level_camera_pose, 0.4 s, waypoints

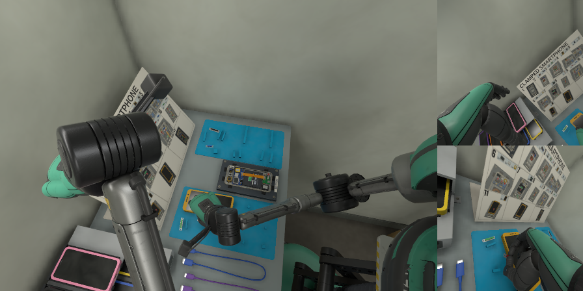R -58 729 219, -1 100 0, -57 0 82, 0, tips 18 37 106, 19 53 108, 7 43 68, -10 40 61, -21 40 55. L -182 364 161, 0 100 0, 94 0 -35, 96, tips 15 12 123, 21 -106 124, 4 -106 125, -13 -107 122, -28 -104 102. Base. Camera 1617, -1 84 55, 100 1 0
R486682305499600500443500582000t500500500i500500500m500500500r500500500l500500500 L455591290500600500594500465096t500500500i500500500m500500500r500500500l500500500 B500500500

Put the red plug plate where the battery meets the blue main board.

R503682323499600500416499554000t501504498i501496498m500501497r500500497l500501498
